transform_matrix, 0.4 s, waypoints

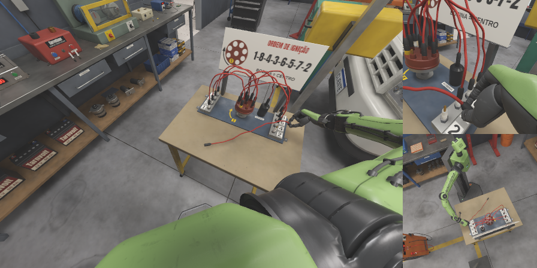R 397 -623 130, 22 32 -92, 91 -40 8, 4, tips 15 34 124, 16 59 126, 6 45 63, -10 43 55. Base. Head -18 56. Camera 118 -23 700, 53 -17 -83, -31 -95 0
matrix: 0.340 0.914 0.222 0.397 0.858 -0.398 0.324 -0.623 0.384 0.080 -0.920 0.130; gripper: 0.004; thumb: 0.015 0.034 0.124; index: 0.016 0.059 0.126; middle: 0.006 0.045 0.063; ring: -0.010 0.043 0.055
base: 0.000 0.000 0.000
head: -0.315 0.977

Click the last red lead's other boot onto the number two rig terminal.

matrix: 0.383 0.826 0.415 0.405 0.605 -0.563 0.563 -0.604 0.698 0.036 -0.715 0.147; gripper: 0.000; thumb: 0.016 0.043 0.121; index: 0.017 0.049 0.122; ring: -0.010 0.043 0.056
